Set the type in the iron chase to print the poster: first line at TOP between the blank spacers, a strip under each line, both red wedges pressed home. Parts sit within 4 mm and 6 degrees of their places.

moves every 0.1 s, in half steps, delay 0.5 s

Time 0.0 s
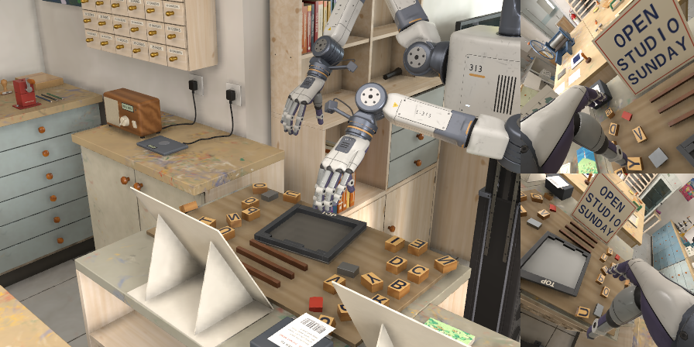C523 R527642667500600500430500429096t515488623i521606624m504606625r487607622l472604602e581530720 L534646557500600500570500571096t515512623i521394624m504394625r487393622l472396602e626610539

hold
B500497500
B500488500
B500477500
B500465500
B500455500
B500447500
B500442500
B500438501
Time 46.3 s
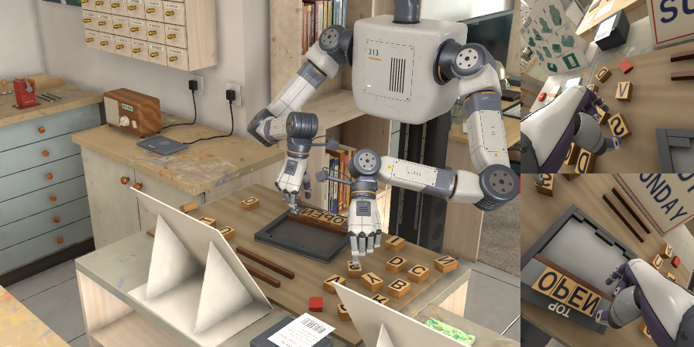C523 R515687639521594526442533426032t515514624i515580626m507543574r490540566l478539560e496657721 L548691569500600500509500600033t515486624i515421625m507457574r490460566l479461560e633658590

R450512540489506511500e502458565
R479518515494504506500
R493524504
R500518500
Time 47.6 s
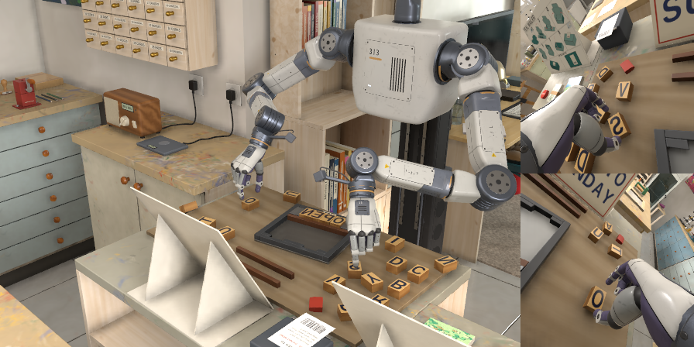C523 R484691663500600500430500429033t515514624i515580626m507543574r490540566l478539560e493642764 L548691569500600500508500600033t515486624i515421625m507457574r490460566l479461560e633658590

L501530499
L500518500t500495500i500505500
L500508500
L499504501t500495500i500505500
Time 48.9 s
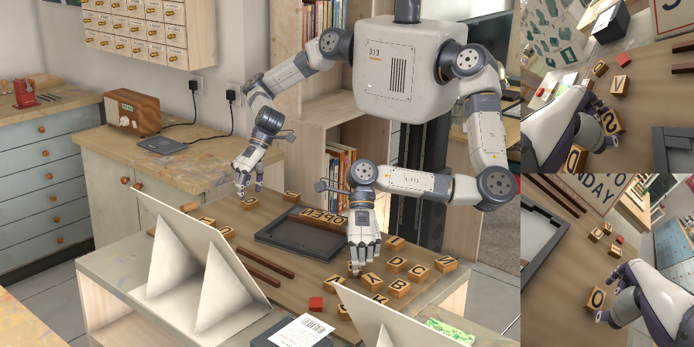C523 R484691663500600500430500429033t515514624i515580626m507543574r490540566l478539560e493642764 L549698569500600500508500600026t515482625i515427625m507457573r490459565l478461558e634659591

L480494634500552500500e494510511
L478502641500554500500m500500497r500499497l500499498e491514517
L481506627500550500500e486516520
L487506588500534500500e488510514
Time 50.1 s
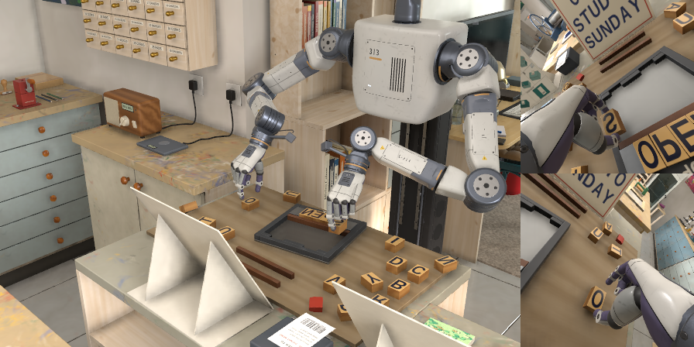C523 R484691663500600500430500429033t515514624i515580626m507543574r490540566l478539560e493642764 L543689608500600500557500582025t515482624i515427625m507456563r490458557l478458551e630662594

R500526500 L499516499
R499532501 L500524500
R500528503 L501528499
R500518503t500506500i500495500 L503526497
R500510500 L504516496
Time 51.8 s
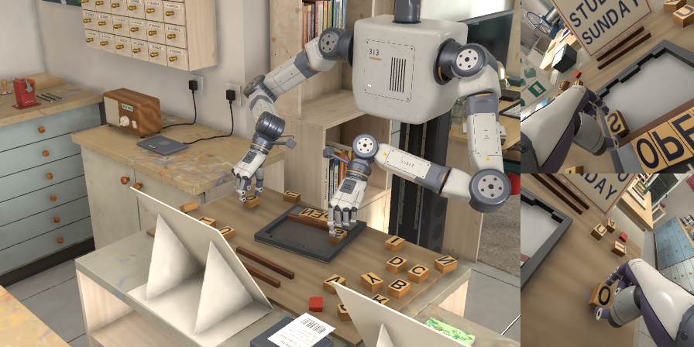C523 R485693662500600500430500428024t515519624i515574625m507544570r490540562l479539556e494644763 L546692607500600500558500582031t515485624i514423625m507455563r490458557l478458551e635662594

R569508413500486500500e521532401 L574500484500510500500r500500502
R540508447e512516438 L535500493r500500502l500500502
R516506476500496500500m500501498r499501499l500501499 Lr500500502
Lr500500502
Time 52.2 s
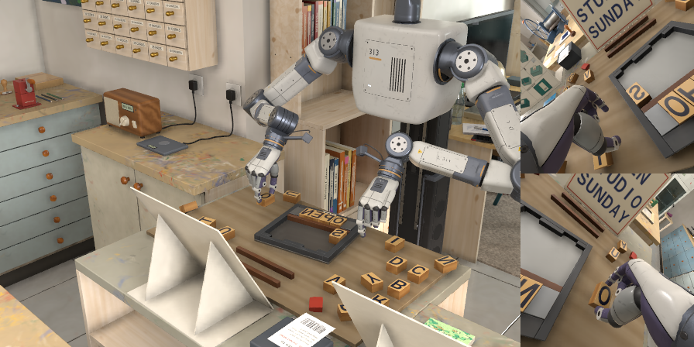C523 R501687643500600500438500422024t515519624i515574625m507544566r490540559l479540553e495656742 L570691601499600500567500574032t515486624i514420625m507457572r490460562l479460557e664648587

hold
Rr500501499
hold
hold
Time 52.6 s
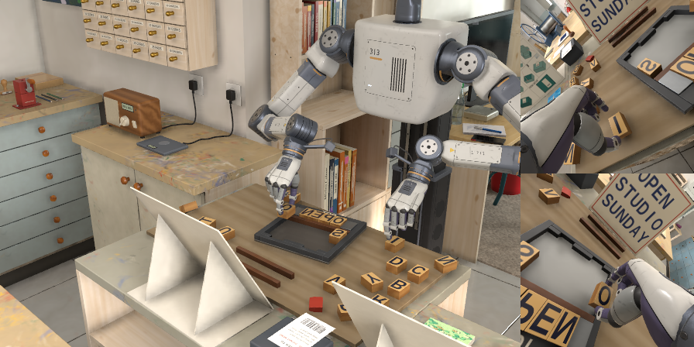C523 R510689630500600500443500418024t515519624i515574625m507544564r490541558l479541552e498660728 L580691599499600500570501571033t515486624i514420625m507456574r490460564l478461559e676638586

R500504503497500500500 L499506499
R500508503 L499514499
R500518503 L500526500
R501526501499500501500 L499534501500502497500
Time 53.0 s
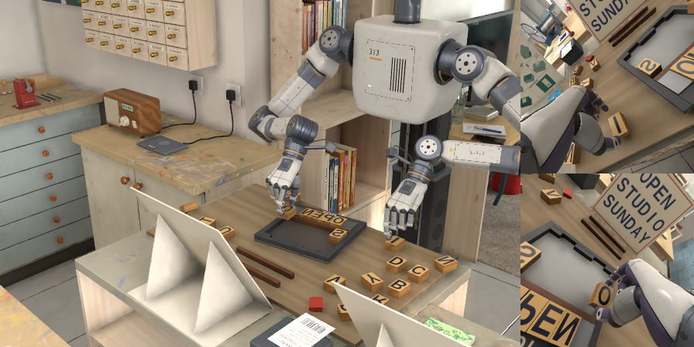C523 R510689630500600500444500417025t515519624i515574625m507545563r490542556l478541551e498660728 L580691599499600500570500571033t515486624i514420625m507456574r490460566l478461559e675638586

R499530501 L499530501
R497526503 L500518500500500500500t500495500i500505500
R496516504 L500508500
R496508504t501513498i501487498r500501499 Lt500495500i500505500
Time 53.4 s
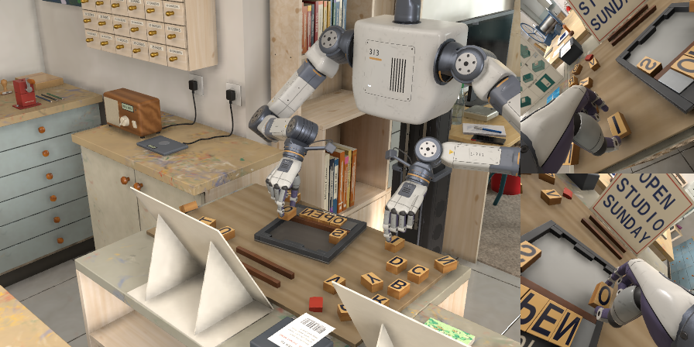C523 R510690631500600499444499417025t515519624i515574625m507545563r490542556l478541551e499661729 L580694599499600500570500571033t515486624i514420625m507456574r490460566l478461559e675639586

Rt500505499i500496499r500501500 L500500500t500496500i500505500
R500502500t500499500i500501500r500499500 Lt500498500i501504500
R500498500t500496500i500503500r500499500 L500498500t501491499i502510499m500500498r500500498l501500498
R500492500 L497490500t501484497i502515497m500500497r500500497
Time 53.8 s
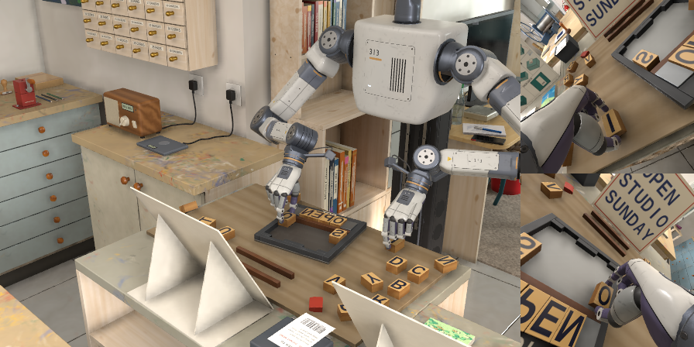C523 R510696631499600498444498417025t515519624i515574625m507545563r490542556l478541551e500662731 L579698599500600500570500571028t515483624i514424625m507456574r490460566l478461559e675640587

R496478499500498500500 L491468503t501483496i502516496m500500497l501500497
R490470498500492503500t500497500i500502500m500499503r500499502l500499501 L479450510500498500500t502481496i502518496m500500497r500500497
R472478500503476506500i500502500m500499507r500499506l500499503 L443450525500494500500m500500497r500500497l501500498
R453490501506460509500i500502500m500498507l501497504 L405462540500492500500m500500497l500500498e375584507
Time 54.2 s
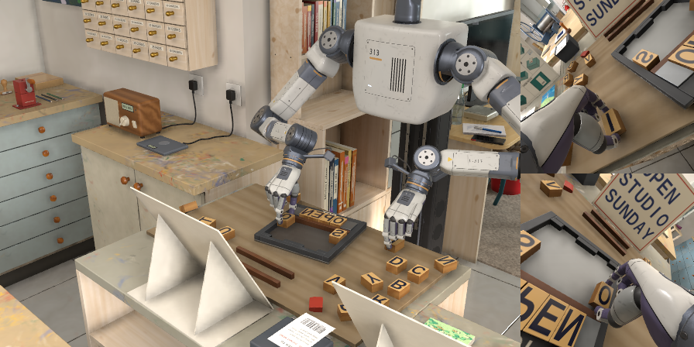C523 R510696631500600499444499417027t515518624i515577625m507545563r490542556l478541551e500661732 L579698599500600500570500571026t515482624i515426626m507456573r490460565l479461559e675640587

R431498503505444511500m500500506l501499505 L373480553499490499500m500500497r500500497l500500498e336596520
R417502503505430514500m499500505r500500502 L358494560499490499500e320586536
R408502506503422517500r500500502l500500502 L352500566500490500500m500500497r500499497l500499498e315568551
R408500506500422517500r500500502l500500502 L356500564500488500500e327544557
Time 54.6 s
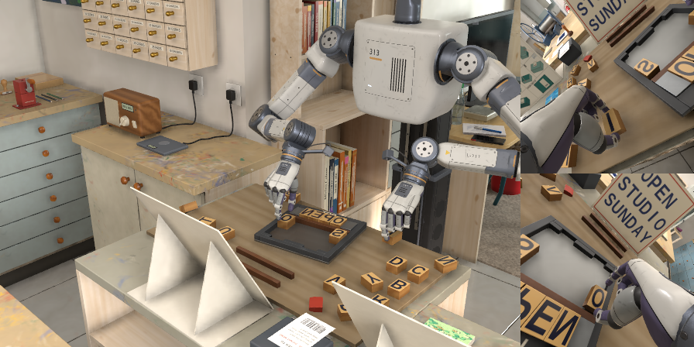C523 R508691631498600499450498414032t515514624i515579625m507544566r490541559l478541552e497659732 L575690601500600500569500572025t515481624i515426625m507456569r490460561l479461556e669644587

R412498504497424517500r500500502 L366500560500488500500m500500497l500499498e345524559
R415498504496428518500r500500502l500500502e466438505 L375500558499490501500e363508560
R416500506494432517500 L400504544499492501500m500499498r500499499l500499499
R418500507493432515500 L430506532
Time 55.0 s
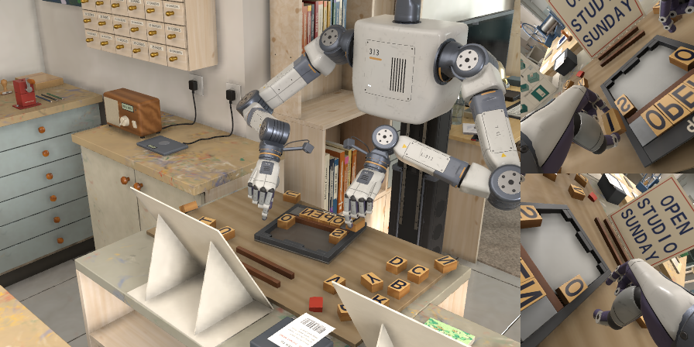C523 R492691632488599500493499400032t515514624i515579625m506543573r490541563l479539557e486646737 L548688613501600500564500577025t515481624i515426625m507456566r490460559l479460554e635661593

R421502507491432514500 L457506519501498501500
R425500503490432513500 L480504508r499499499
R431500503490438510500
R448500501490452507500
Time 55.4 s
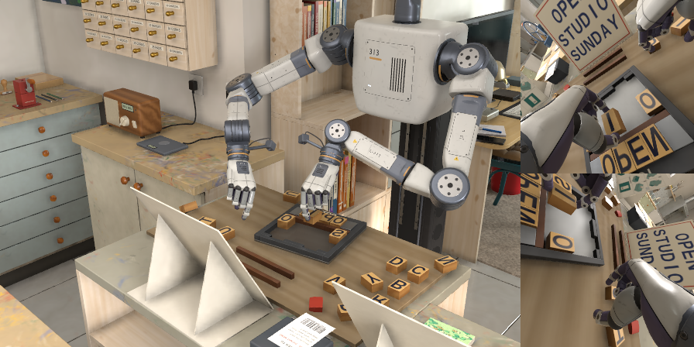C523 R474691633478597489542500409033t515514624i515579625m506543574r490541565l478539559e479633739 L523688624501600499558500581025t515481624i515426625m507456563r490459557l478459552e607664605

R467502501493470504500
R484502501497484503500
hold
R499500501
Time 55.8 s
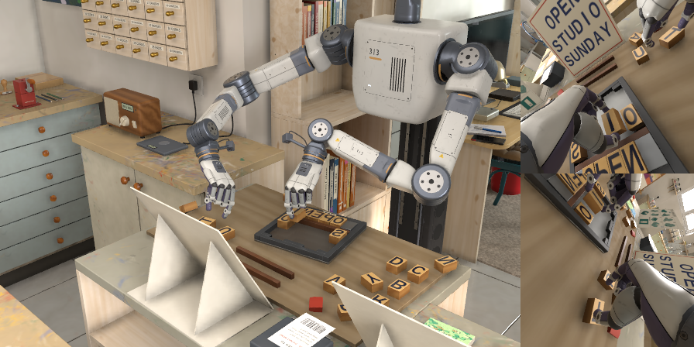C523 R458691633478594473577500436033t515514624i515579625m506543574r490541566l478539559e478633733 L517689626500600500557500582025t515481624i515426625m507455562r490458556l478458551e602664608

hold
hold
R500506500 L500502500499498501500
R501514499 L501504499
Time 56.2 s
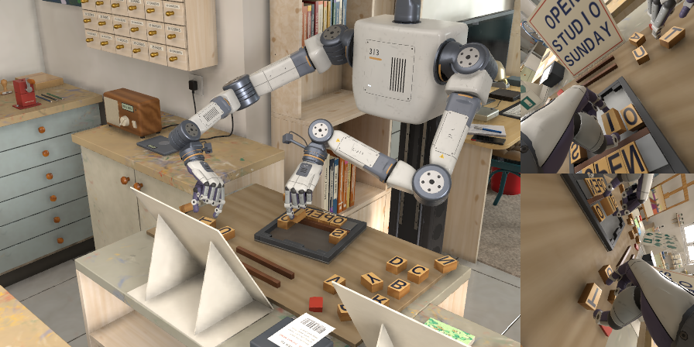C523 R454691633481593467586499449033t515514624i515580625m506543574r490541566l478539559e478633729 L517689626500600500557500582025t515481624i515426625m507455562r489458556l478458551e602664608

R501526499501500501500 L501514499497498500500
R501534499 L500522497
R501530499 L499528499499500501500
R500520500t500505500i500495500 L499526501
L497516503
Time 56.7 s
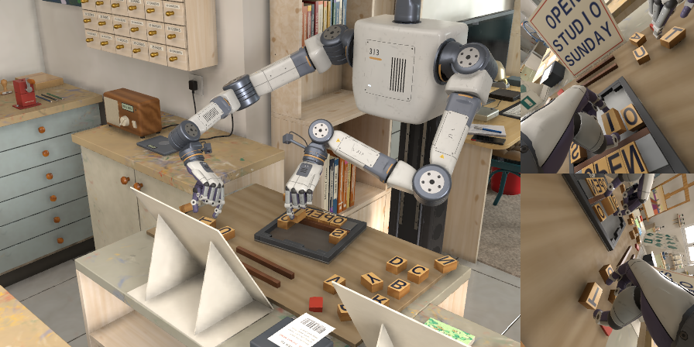C523 R454692633481593467586500448033t515514624i515580625m506543574r490541566l478539559e478634728 L517690626500600499557501582025t515481624i515426625m507455562r489458556l478458551e603664608

R500504500t500505500i500495500 L496506504t502486498i501513498
Rt500504500i500495500 L497502503t500495499i500505499
Rt500502500i500496500 Lt500501500i500499500
R500498500t500508499i501490498m500500498r500500498l501500499 L500498500t500503500i500497500
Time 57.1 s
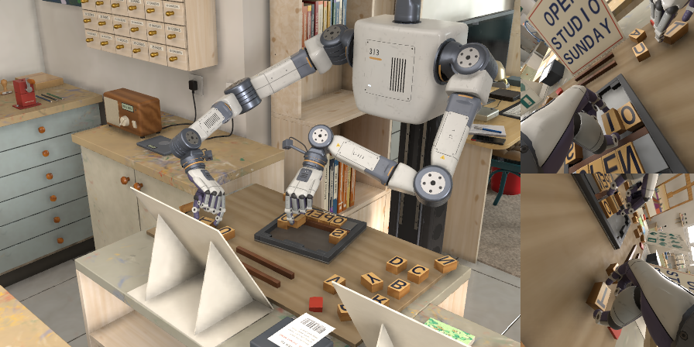C523 R454698633480593468586500448031t515514624i515579625m506543574r490541566l478539559e480636727 L517695626499600498556502583025t515481624i515426625m507455562r489458556l478458551e604665609

R500492500t501515497i502484496m501500497r500500497l501500497 L500490497t500503500
R503470500t501517497i502484496m501500497 L502478487499502499500
R507448499500504500500t502519497i502484497m500500497r500500497l501500497 L506470472497508497500t500503500i500497500m500501502r500501502l500500501e502484470
R524446493500514500500t501518497m500500497r500500497 L515478432496518493500m500501507r500501504e525474442
R544460488500526500500m500500497l500500498 L526488391493526490500m500502507l501502505e551466420
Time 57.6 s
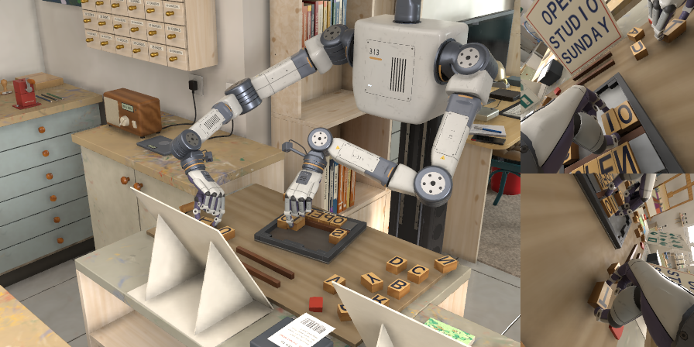C523 R454698633480593468586500448026t515518624i515575626m506543574r490541566l478539559e480636727 L517695626499600498557502582027t515482624i515424625m507455562r489458556l478458551e604665610

R571480481501538499500i501482496m500500497r500500497l500500498 L533498362492532489500m500501507r500501506l501501503e569458410
R591494476500550500500 L536500351489538489500m500500505l501503504e579450412
R605500473500554500500m500500497r500501497l500501498e511518523 L535498349489538489500m500499504r500501505l501502503e579444420
R606500475499556499500e523542506 L536498353487538490500r500500502e574444433
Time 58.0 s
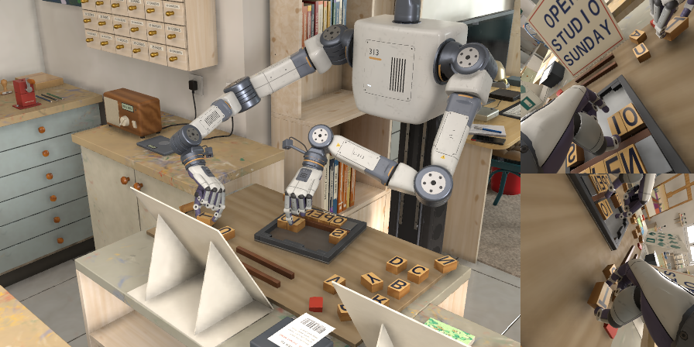C523 R455692633479593468585500447024t515519624i515573625m506543570r490540562l479539556e478634730 L517691623501600497560502580032t515485624i515422625m507456564r490458557l478458552e605663604

R606500472499560499500e533560485 L536498353486538491500r500500502l500500502e570444443
R605500470499562499500i503483496m500501498r499501499l500501499 L536500351486538491500e566442450
R607498466499562501500 L538500346485538493500l500499501
R605498468499562501500 L539502345485538493500
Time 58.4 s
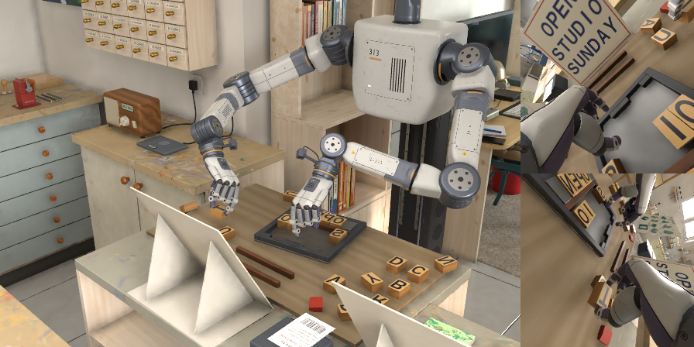C523 R469688629471593476566501425024t515519624i514574625m506543566r490540559l479539554e479634737 L524691595507599489577501564033t515486624i515420625m507457572r490460563l479461556e620653587

R604498469499564501500m500501499r500501499l500501499 L537500352483538494500
R602500470500562500500 L534500360483536497500
R602500470501562501500 L527500390487528498500
R605500470501562501500 L519502422490520498500
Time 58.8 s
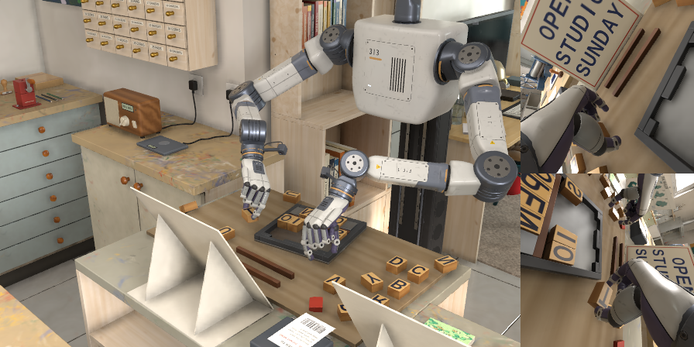C523 R490688624465593489532501405024t515519624i515574625m506544563r490542557l479541552e486647731 L531690565510597478591500542033t515486624i515420625m507456574r490460566l478462559e633642576

R601500472501560501500 L509504461
R592500474501554501500 L504502485497504500500
R574504481501542501500 L500500500
R553508485500530503500
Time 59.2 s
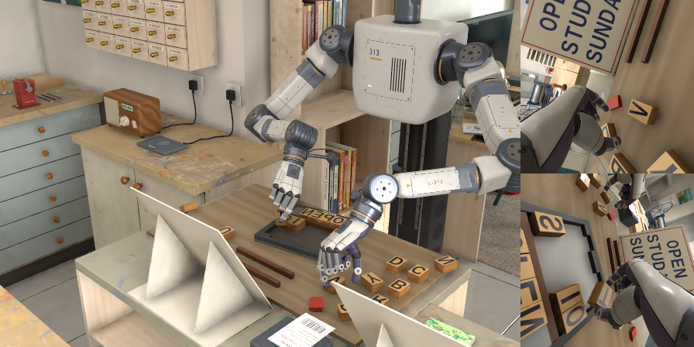C523 R511688618463593504490500400025t515519624i515573625m506545562r490543556l478542551e502662713 L538690535506594466598500518033t515486624i515420625m507456574r490460566l478461559e639633572

R528508492500516500500
R511506497500506500500
hold
R500502500
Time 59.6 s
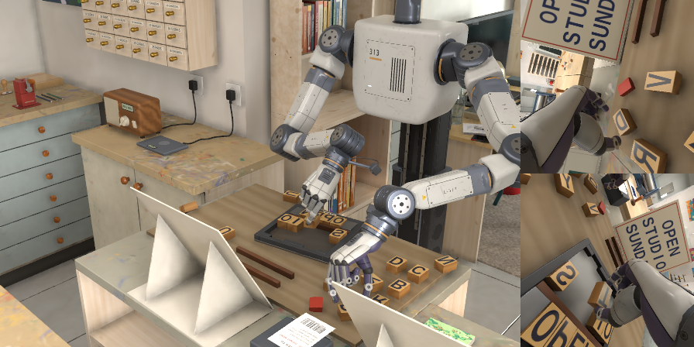C523 R531688613468593518452500412025t515519624i515573625m506545562r490543556l478542551e522668695 L540691527504593462599500512033t515486624i515420625m507456574r490460566l478461559e639632571

R500500500500500500500
hold
hold
R500504500 L499506499
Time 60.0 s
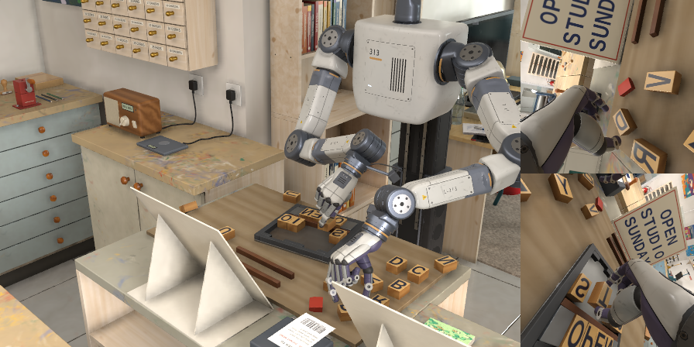C523 R536689612469593521443500418025t515519624i515573625m506545562r490543556l478542551e526668692 L540691528504593462599500512033t515486624i515420625m507456574r490460566l478461559e639632571

R499508501500500497500 L499514499
R500516503 L499528499
R500524503501502499500 L499536499
R501528499 L500532500
R503526497500500500500e500500503 L500520500t500495500i500505500
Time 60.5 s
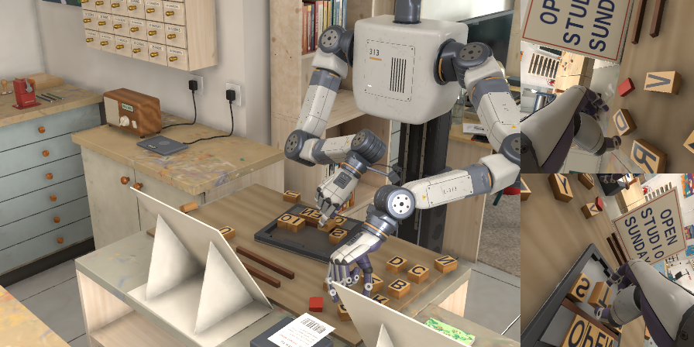C523 R536689612469593521443500418025t515519624i515573625m506545562r490543556l478542551e526668692 L540691528504593462599500512033t515486624i515420625m507456574r490460566l478461559e639633571

R506516497 L500508500
R506506497t501513498i502487498 L500504500t500495500i500505500
R503502497t500504499i500496499 Lt500496500i500505500
Rt501499500i500501500 L500500500
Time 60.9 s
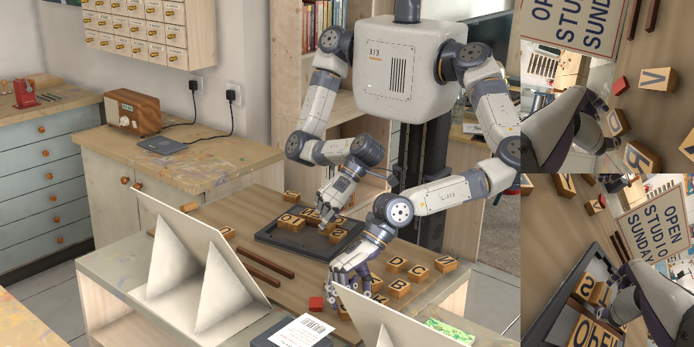C523 R536694612470593522443501418025t515519624i515573625m506545562r490543556l478542551e527669693 L539697527504593462599500512033t515486624i515420625m507456574r490460566l478461559e637635572

R501498499t501497500i500503500 L500498500t501490499i501511498m500500498r500500498l500500498
R500492500500502500500t501496500i500503500 L500490500t502484497i502516496m500500497r500500497l501500497
R496478510497508497500i500502500 L500468506503506500500t501483496i502517496m500500497
R490470527493518493500t500497500i500502500m500499503r500499502l500499501 L497448520501514501500t501481496i502517496m500500497r500500497l501499497
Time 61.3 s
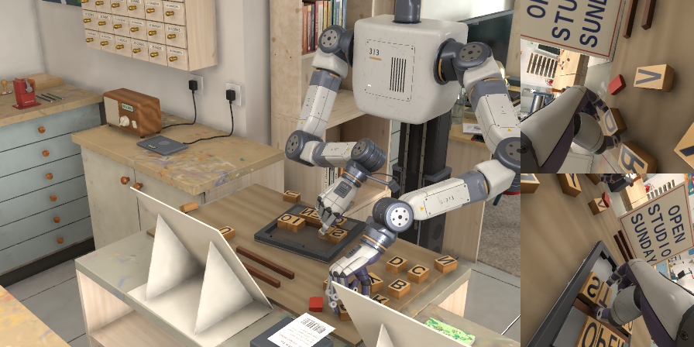C523 R537696612470593522443501418026t514519624i515574625m506545562r490543556l478542551e527669693 L539698527504592462599500512027t515482624i515425626m507456574r490460566l478461559e637635573

R476476562485542484500i500502500m500499506r500497503l501497503 L492448558500540500500m500500497r500500497e526466486
R463490597476566478500r500498506l501498505 L489462597499566499500m500500497l500499498
R453498624468582475500m500500506r500499504 L484478630500590500500m500500497r500499497l500500498
R449500636462590478500m500500506r500500503l500500502e545544629 L482494648501604499500
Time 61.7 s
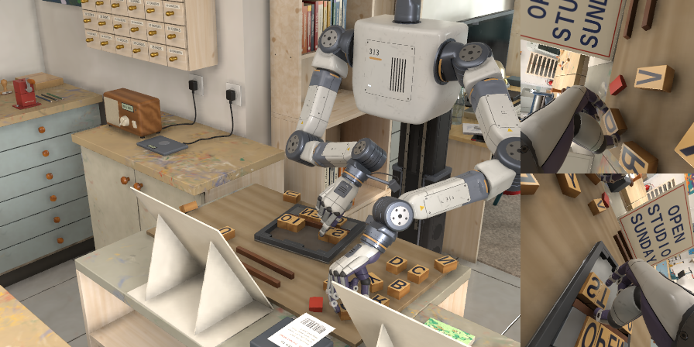C523 R537694612471593522441501419031t515515624i515578625m506545562r490543556l478542551e527669693 L539696528504593463599500510025t515481624i515427625m507456571r490460563l479461557e638634572

R450500644456596484500m500500505r500500502l500500502e560538639 L481500655501610499500m500500497r500499497l500499498
R454502642455596494500m500500503r500500502 L478500655501612501500
R456502641455594502500r500500502e586510643 L477500654503612500500m500500497r500499498l500499498
R458502638456592506500m500500501r500500502l500500502e601496636 L475500655503612500500
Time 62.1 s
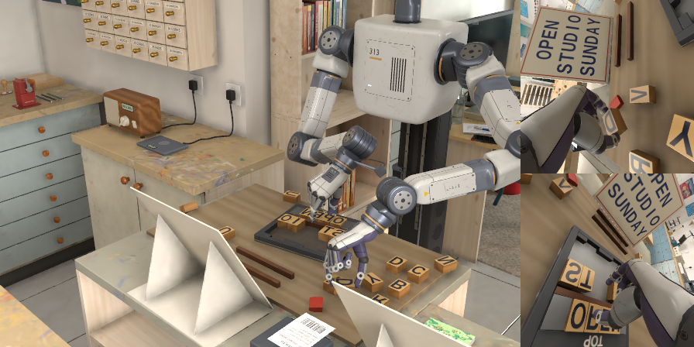C523 R532691629492599514415500448033t515513624i515579625m506544569r490540561l479539555e530675707 L537688544489593464596500471025t515481624i515427625m507456567r490460560l479460554e643629570

R467504618463580511500r500500502 L475500655501612499500
R476504590473562512500r500500502 L475502652501612499500m500499499r500499499l500499500
R485504551484538510500l501500501 L474504645501608499500
R493502521 L474506631501596499500
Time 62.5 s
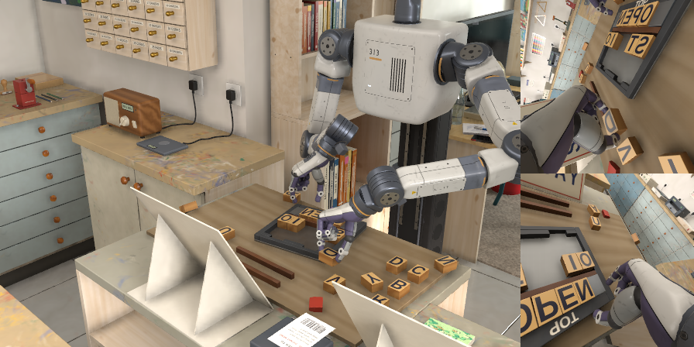C523 R523691656499599484401500510033t515513624i515579625m506544574r490540564l478539557e543680735 L532688576467593481549499413025t515481624i515427625m507456564r490459557l478459552e636631571

L480506597501570499500e405500534
L489506558500542500500
R501500499 L497506525500520500500
R501500499
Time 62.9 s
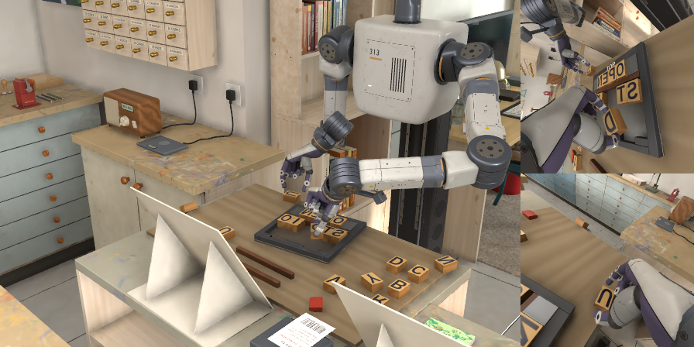C523 R517691674482593468414501552033t515513624i515579625m506544574r490540566l478539559e557678753 L527688607463593509476499403025t515481624i515427625m507455562r490458556l478458551e615635575

hold
hold
hold
R500506500 L500502500
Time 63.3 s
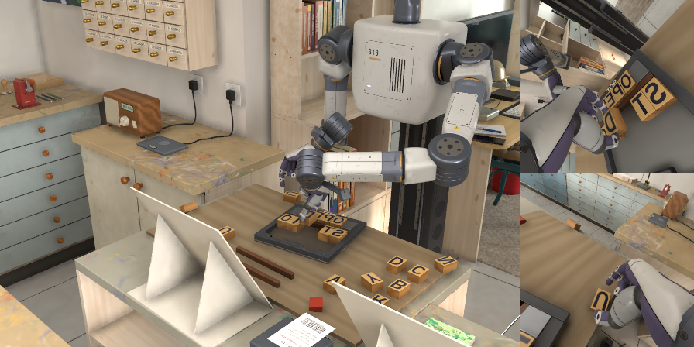C523 R517691675481593468415500553033t515513624i515579625m506544574r490540566l479539559e557678753 L525689622469593521443500418025t515481624i515427625m507455562r490457556l478458551e601635580

R499514501e514496506 L500506500500498500500
R499526501e520494512 L497516500
R499534501e527494510 L497524500
R500528500 L499528501
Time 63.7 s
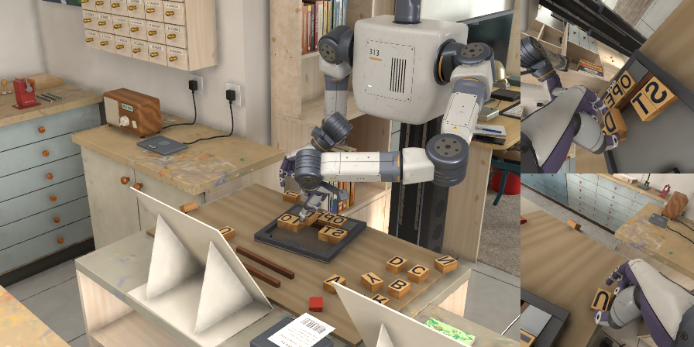C523 R517691675481593468415500553033t515513624i515579625m506544574r490540566l479539559e557678753 L525689622469593521443500418025t515481624i515427625m507455562r490457556l478458551e601635580

R500518500t500505500i500495500 L497526503
R500508500500500503500 L496516504
Rt500505500i500495500 L494506503t501486498i502513498
Rt500504500i500495500 L496502501t500495499i500504499
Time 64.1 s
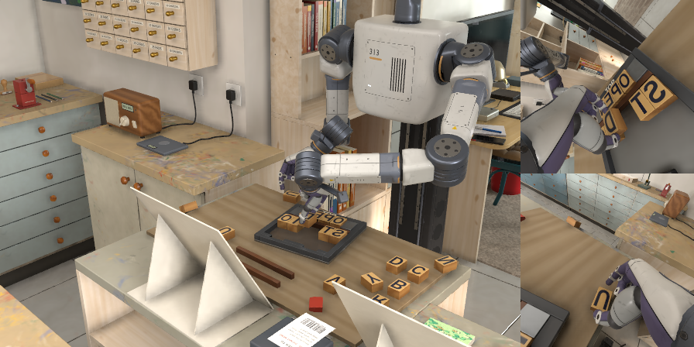C523 R516696675481593468415500553033t515513624i515579625m506544574r490540566l479539559e561677755 L524692622469593521444500417025t515481624i515427625m507455562r490457556l478458551e601636581

Rt500503500i500497500 L500500500t500501500i500499500
R500498500t501509499i502491499m500500498r500500498l500500498 L500498500t500503500i500497500
R501490499t501516497i502485497m500500497r500500497 L500492500500498500500t500503500i500497500
R502468493499494499500t501517496i502483496m500500497l501500497 L497478497499490499500
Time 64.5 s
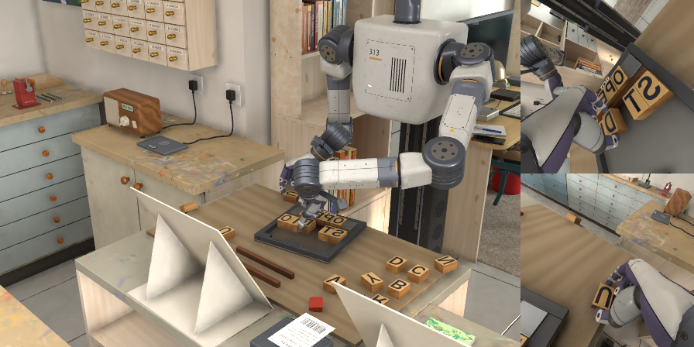C523 R516698675480593468415499553027t515517624i515575625m506544574r490540566l479539559e562676756 L524696622469593521444500417026t515481624i515427625m507455562r490457556l478458551e600638583

R505448479497484500500t501518496i502482496m500500497r500500497 L493470490499478499500t500493500i500506500m499502512r500502510l501503509
R509446444493456504500m500500497r500500497l501501497 L483478477497448494500t500496500i500502500
R515458407489426505500i502482496m500500497r500500497e425502498 L474490464497418489500t501490499i501509499m500501508r500501506l501502505e538496479
R520478377483402503500m500500497r500500497l500500498e391496503 L464498454497396486500t500496500i500505500m500499503r500500502l500500502e544496479
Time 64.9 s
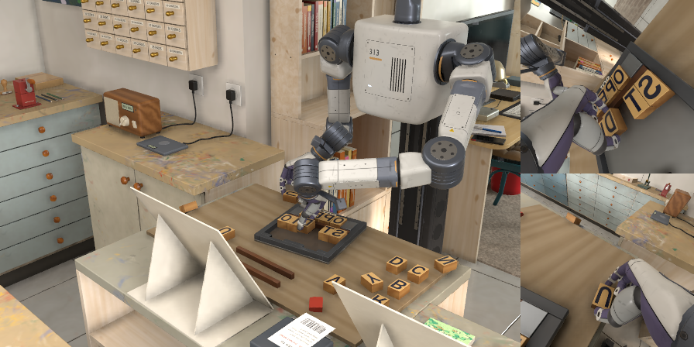C523 R516698675480593468415499553025t515519624i515574625m506544573r490540565l479539558e562677755 L523695622469593521444500417030t515484624i515424625m507455562r490457556l478458551e600638583

R522492359480388500500m500500497r500500497l500500498e366486497 L457498450500386486500t500497500i500504500e540494481
R522500353482384495500e352478480 L457500450503384486500t500498501i500503501e533494485
R522502356482388493500m500500497r500501498l500501498e344466457 L457500450504386487500t500497500i500504500
R517504372483400488500e355460443 L457500450507390490500t500496500e510504499
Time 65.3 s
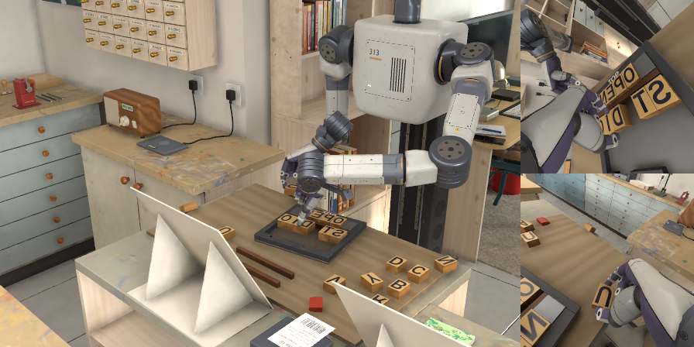C523 R518688664488591460404499528024t515519624i516573625m506544569r490540561l479540555e555678753 L520691618468594509474500404022t515479624i515427625m506457573r490460565l479461559e605636580

R514506386486412488500 L458500449509390492500t500495499i500506499l500500499e503512506
R508504419490438490500t502518497m500501498r499501499l500501499 L458500448513390493500t500499500i500501500l501500500
R503502455493466493500 L457498447513386496500t500494499i500507499m500500499r500500499l500500499
R502502484496486496500 L460500447511386497500t500500501i500498500m501500500r500500501l501500500
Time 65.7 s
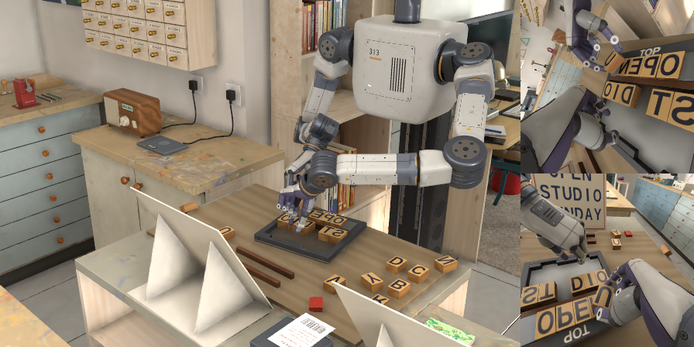C523 R524687636524586454412500453025t515519624i515573625m506544565r490540558l479540552e527674748 L512691607481597488549499413015t515475624i515433626m506456574r490460566l479461560e611635576

Rr500501499 L460500444513384499500m500500501
L458500443513384502500m500500501r500500501l500500501
L460502444511388506500t500501500
R499500499 L470504454508408506500
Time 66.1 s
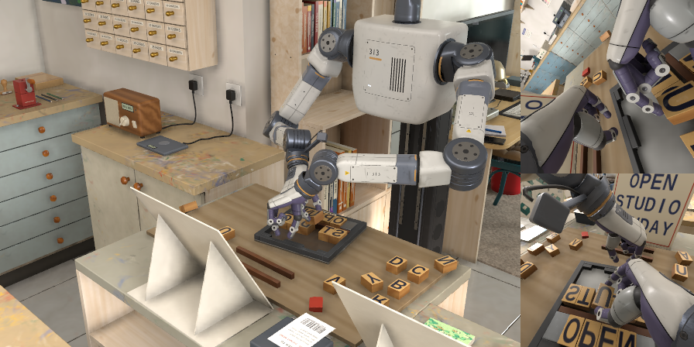C523 R527688619548581465441500419025t515519624i515573625m506545563r490541557l478541551e508667737 L505691596497599488596500472009t515471624i516437625m506456574r490460566l479461559e609638579

L481506471504438504500e460504528
L492504486501468501500
L497500494
L500500497499496499500
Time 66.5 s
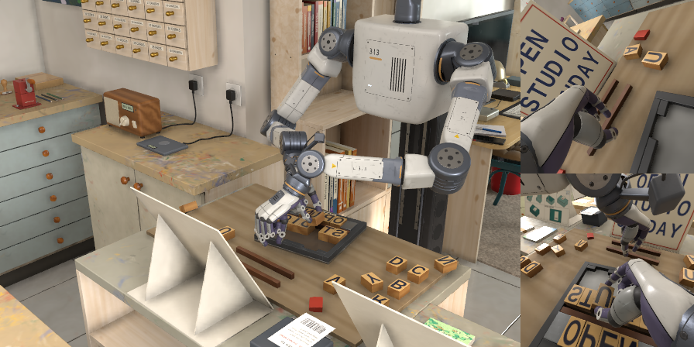C523 R528688618549580466443500418025t515519624i515573625m506545562r490542556l478542551e508667737 L497691586502600498588499548011t515471625i516435625m506456575r490460566l479461560e600644587

hold
hold
R503504500503500503500
R507508499503500506500
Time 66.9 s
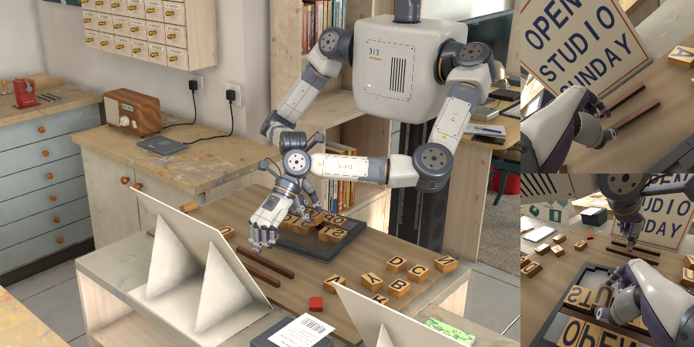C523 R527688618549580465443500418025t515519624i515573625m506545562r490542556l478542551e508667736 L494692582500600501570499571011t515472625i516435625m506456575r490460566l479461560e595644590

R506514497
R501518499503500503500
R499514501501500501500
R497506503501500501500 L499502501
